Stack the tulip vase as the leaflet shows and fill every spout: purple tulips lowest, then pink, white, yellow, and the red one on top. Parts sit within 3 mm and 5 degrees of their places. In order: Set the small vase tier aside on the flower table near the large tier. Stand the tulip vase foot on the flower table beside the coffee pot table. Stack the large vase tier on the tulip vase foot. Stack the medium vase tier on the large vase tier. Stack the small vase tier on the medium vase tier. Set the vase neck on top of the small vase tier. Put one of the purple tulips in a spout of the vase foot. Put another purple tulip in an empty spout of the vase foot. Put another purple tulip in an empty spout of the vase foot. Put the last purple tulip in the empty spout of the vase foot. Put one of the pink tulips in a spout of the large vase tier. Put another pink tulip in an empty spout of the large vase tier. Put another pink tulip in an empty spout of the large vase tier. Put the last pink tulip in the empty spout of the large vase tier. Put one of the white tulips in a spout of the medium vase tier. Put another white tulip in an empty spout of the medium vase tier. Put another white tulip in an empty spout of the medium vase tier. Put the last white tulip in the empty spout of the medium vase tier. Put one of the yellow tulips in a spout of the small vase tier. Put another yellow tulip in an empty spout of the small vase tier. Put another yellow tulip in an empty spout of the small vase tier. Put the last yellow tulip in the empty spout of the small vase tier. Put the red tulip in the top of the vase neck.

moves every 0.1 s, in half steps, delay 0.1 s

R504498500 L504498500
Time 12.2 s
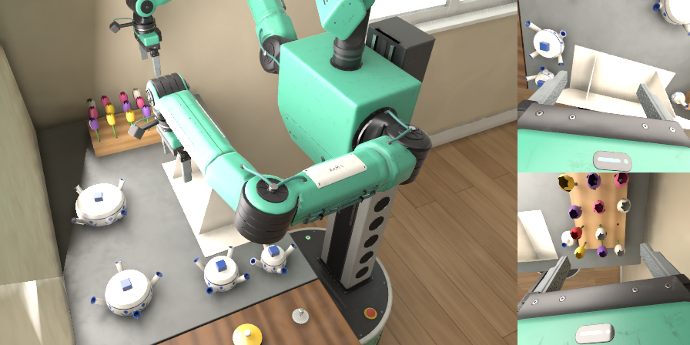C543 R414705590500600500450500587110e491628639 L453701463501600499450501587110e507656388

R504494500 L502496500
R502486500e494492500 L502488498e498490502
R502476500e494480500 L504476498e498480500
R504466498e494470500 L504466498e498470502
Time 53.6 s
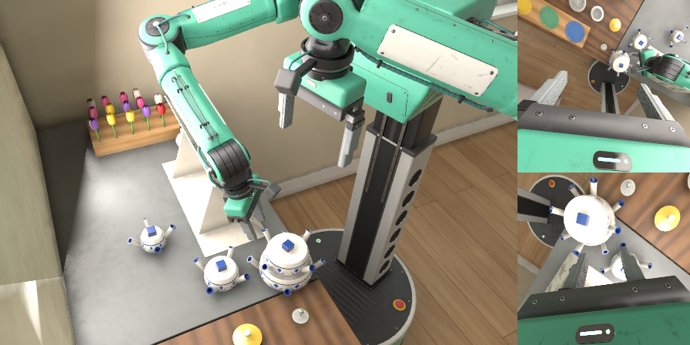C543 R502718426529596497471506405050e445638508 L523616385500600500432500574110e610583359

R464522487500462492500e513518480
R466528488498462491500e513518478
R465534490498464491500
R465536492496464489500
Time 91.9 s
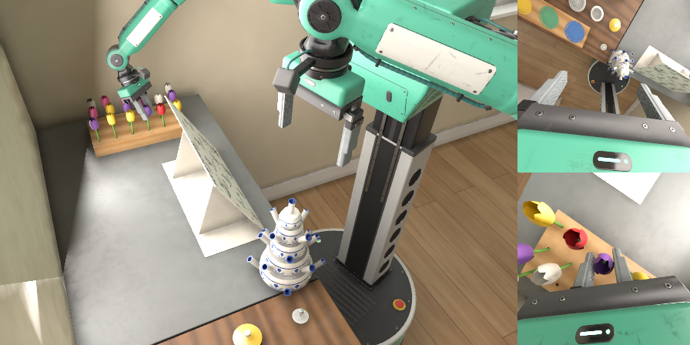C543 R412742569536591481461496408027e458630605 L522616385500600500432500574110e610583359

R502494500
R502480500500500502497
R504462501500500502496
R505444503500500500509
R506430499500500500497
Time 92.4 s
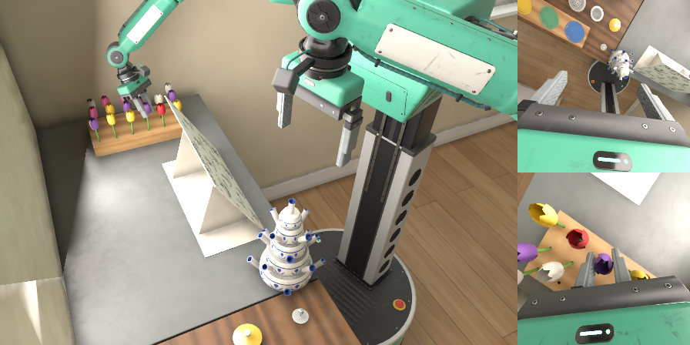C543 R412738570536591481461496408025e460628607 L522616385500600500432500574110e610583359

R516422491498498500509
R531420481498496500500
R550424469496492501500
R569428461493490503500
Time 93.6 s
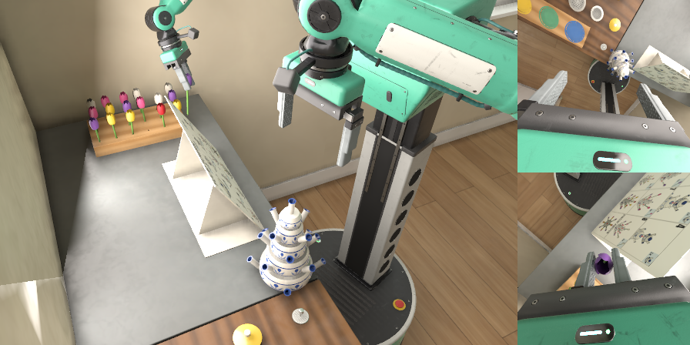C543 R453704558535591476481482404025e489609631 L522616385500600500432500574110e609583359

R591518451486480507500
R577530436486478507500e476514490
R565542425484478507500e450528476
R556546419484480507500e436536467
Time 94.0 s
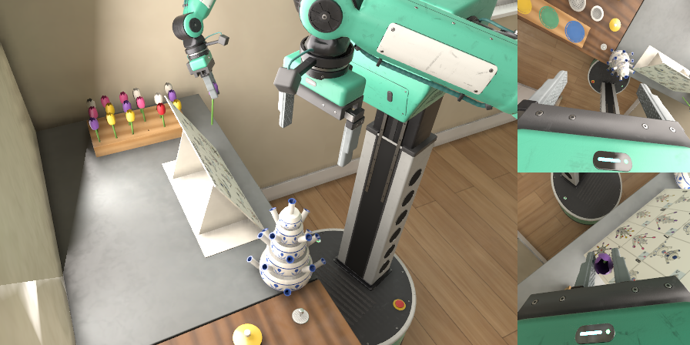C543 R472708548535589472496472404025e491607632 L523616385500600500432500574110e609583359

R552548418486480507500
R552546420486478509500
R554546420486480509500
R556544419486480509500
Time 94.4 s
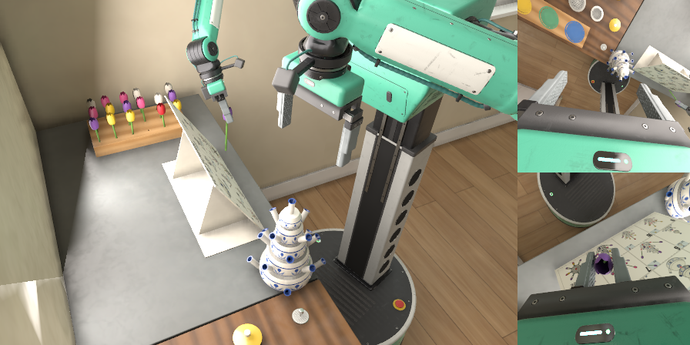C543 R483718531535588468513462409025e476616623 L522616385500600500432500574110e609583359

R556540417486480509500
R556536417486482509500
R557532415488482509500
R559528413488482507500e441568408
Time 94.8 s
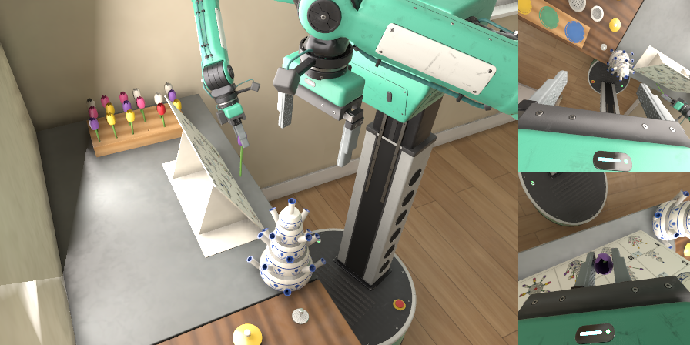C543 R495728513535587464528454416025e461628608 L522616385500600500432500574110e609583359

R563522414488484507500
R565514415490486508500
R569508417490486508500
R568502419490488508500
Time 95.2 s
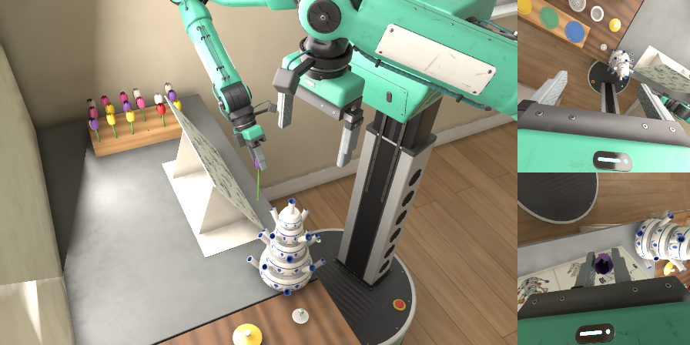C543 R508733494535585461541449424025e451643589 L522616385500600500432500574110e609583359

R566498429493490504500
R557494439495494503500
R543494457
R531494472
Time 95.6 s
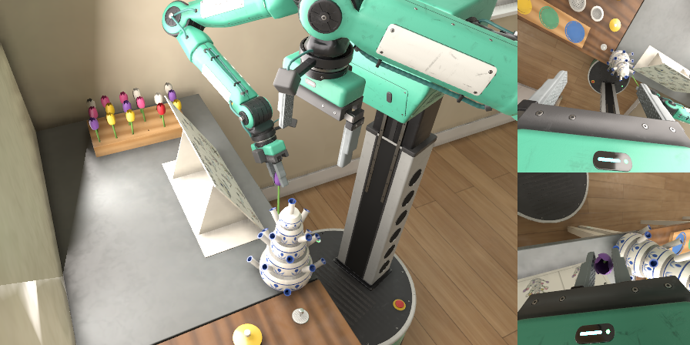C543 R521733479535585459548447430025e448658571 L523616385500600500432500574110e609583359

R515496487
R505498497
hold
hold
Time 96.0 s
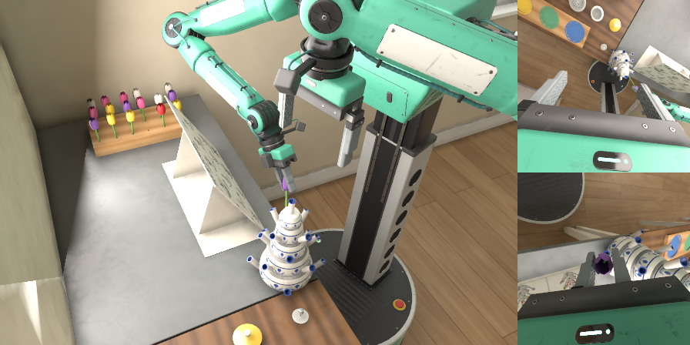C543 R525733475534584459548447431025e449662566 L523616385500600500432500574110e609583359

hold
hold
R501500502
hold
R501500502
R501500502
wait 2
R503508497
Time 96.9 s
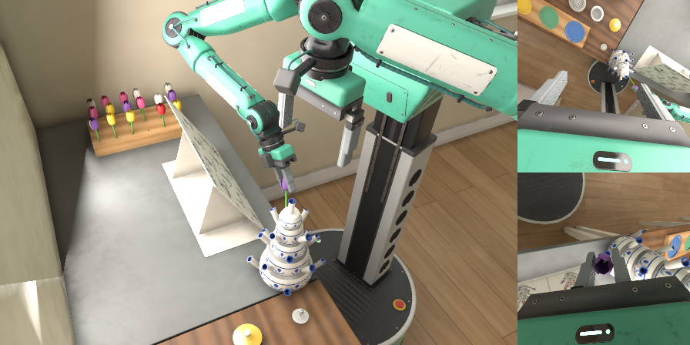C543 R525733475534584459548447431025e449662566 L523616385500600500432500574110e609583359

R502516490502500500500
R501520486
R502520484
R502522484
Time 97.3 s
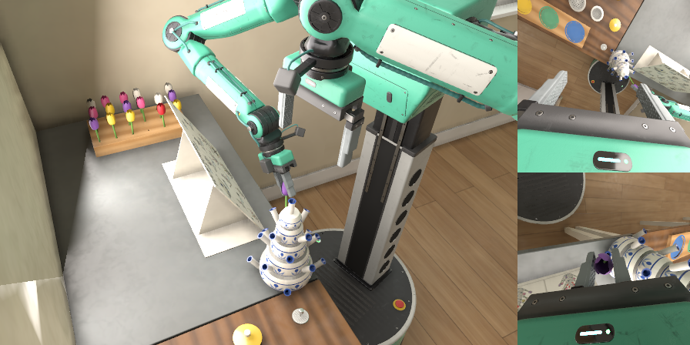C543 R525736472534585460548447430025e449663564 L523616385500600500432500574110e609583359

R501520486
R499520485
R502520484
R502520484
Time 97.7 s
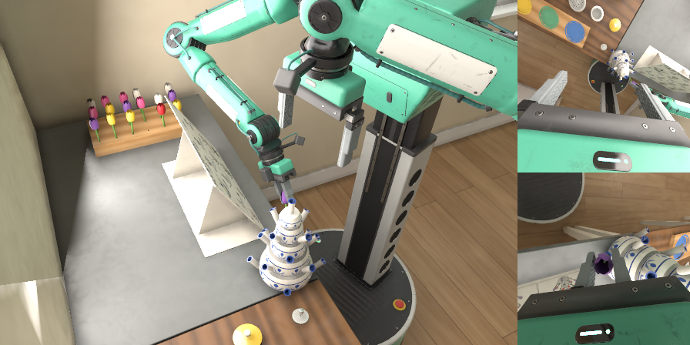C543 R525741469534585460548447430025e450666560 L523616385500600500432500574110e609583359

R501518486
hold
hold
hold
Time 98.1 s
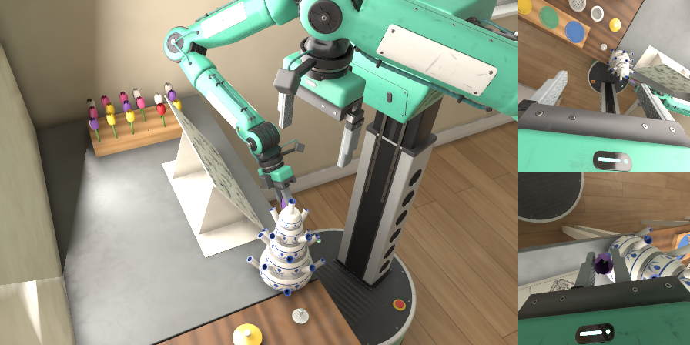C543 R525744466534585460548447430025e451668557 L523616385500600500432500574110e609583359

R502500500500500500523
hold
hold
hold
R500496502
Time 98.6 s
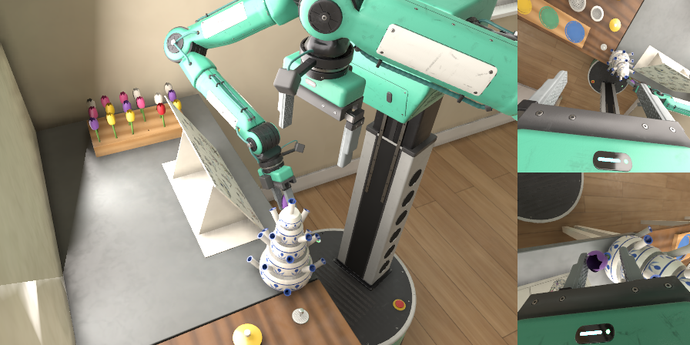C543 R525744466534585460548447430048e451668557 L523616385500600500432500574110e609583359

R496484509
R490468516
R484454525
R476450531
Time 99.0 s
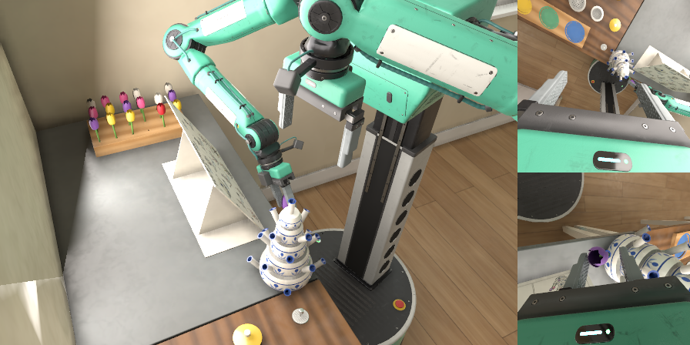C543 R524741468534585460548447430048e450666559 L523616385500600500432500574110e609583359

R465466552502502499500
R457490570505504497497
R451510585505508495500
R452522592505510495500
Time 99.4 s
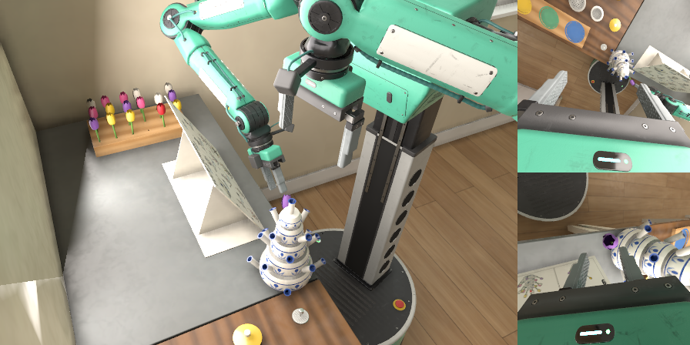C543 R516734478535585461547448428048e448655572 L523616385500600500432500574110e609583359

R453522598507510496497
R456516599510510494500
R458506599510512494500
R460496600509512496500
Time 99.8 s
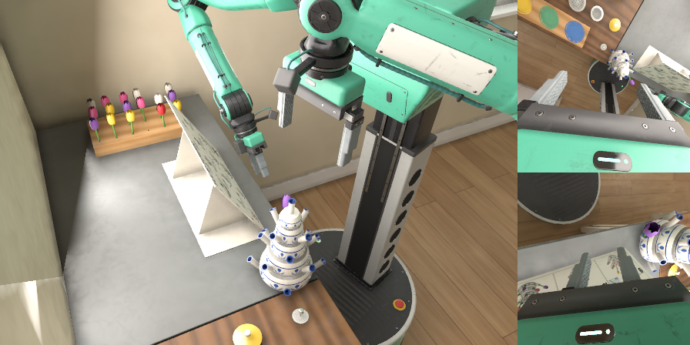C543 R506739499535586463539450423042e452643591 L523616385500600500432500574110e609583359

R462488602509512496500
R460482600510512494500
R457480597512514494500
R453478594512514494500
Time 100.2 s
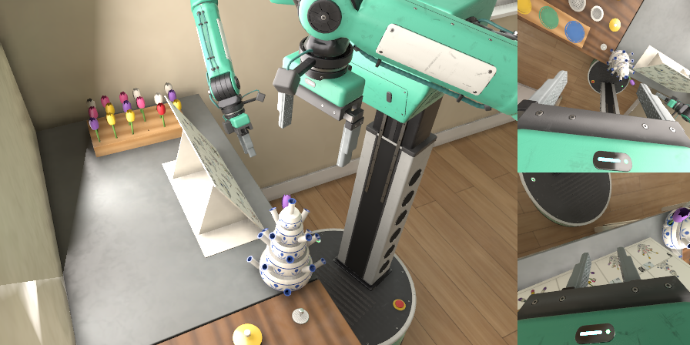C543 R497737520535587465530454416042e461629609 L522616385500600500432500574110e609583359

R446476590512514494500
R439474586512514493500
R434474581512516493500e552466541
R429476576512516493500
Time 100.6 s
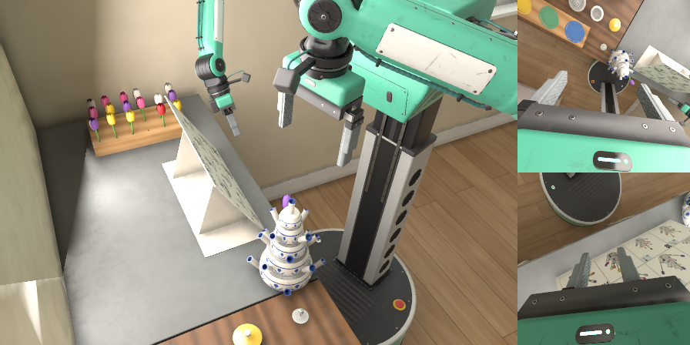C543 R485732540536588469518461410042e474616621 L522616385500600500432500574110e609583359

R422478570512516494500
R417480565514518493500
R413480558516520493500
R406482550516518493500
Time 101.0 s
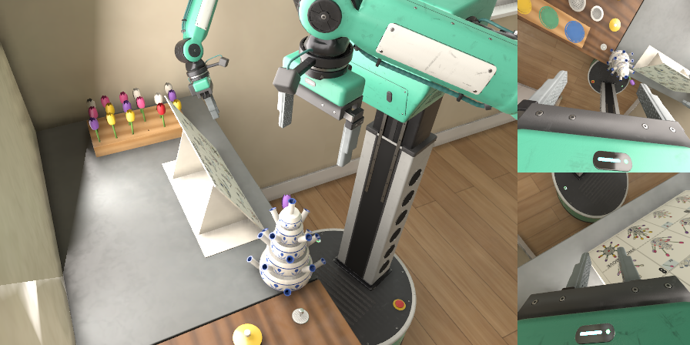C543 R468727555537589472504468405042e482612627 L522616385500600500432500574110e609583359

R402484543515518495500
R399486536515520495500
R400488532514520495500
R399490530514518495500
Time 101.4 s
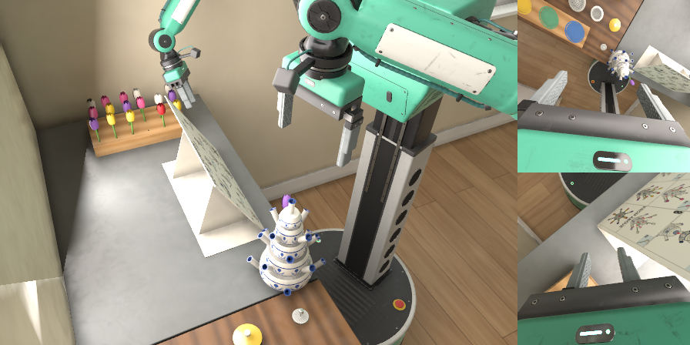C543 R446724565537590477489479403042e479613625 L522616385500600500432500574110e609583359

R397492529514516495500
R398494525513516497500
R396498523513516497500
R396500523513516499500
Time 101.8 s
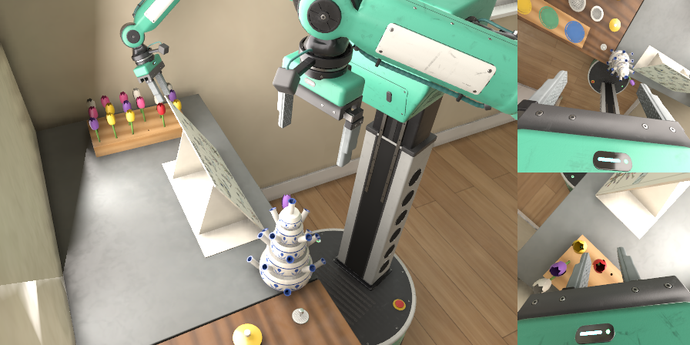C543 R424722571538590480476489404042e470619619 L522616385500600500432500574110e609583359

R396506523513514499500
R398510523511512498500e436538423
R407516521508508500500
R418516518506506501500
